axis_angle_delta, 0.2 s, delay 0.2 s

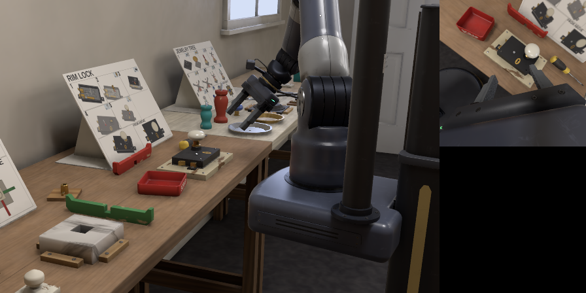R 412 -261 912, 54 37 -75, 81 -47 35, 72. Base. Camera -315 1121 1266, 47 -84 -27, -87 -50 2

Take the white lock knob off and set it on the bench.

position: 4.7 0.2 -1.8; rotation: 0.53 -0.13 -0.84 38.9
